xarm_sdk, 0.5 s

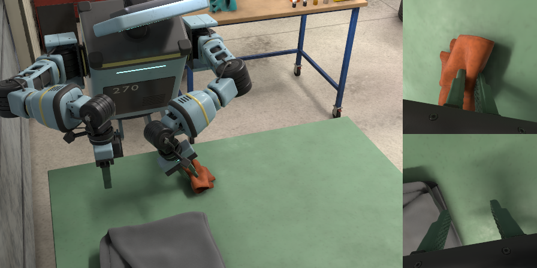R 598 -194 164, 9 -1 -100, -99 6 -9, 61. L 522 72 36, -2 47 -88, 5 -88 -47, 15. Base. Camera 1702 -267 1091, -77 24 -59, 30 95 0
right.set_servo_cartesian([597.7, -194.3, 164.0, -174.7, -0.1, -93.7])
right.set_gripper_position(471)
left.set_servo_cartesian([521.9, 71.8, 36.0, -152.1, -0.6, 3.2])
left.set_gripper_position(116)
base.move(0.0, 0.0, 0.0)

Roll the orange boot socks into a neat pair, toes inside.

right.set_servo_cartesian([597.6, -194.1, 163.7, -174.7, -0.1, -93.7])
left.set_servo_cartesian([522.1, 68.0, 37.9, -153.8, -0.6, 3.2])
left.set_gripper_position(73)
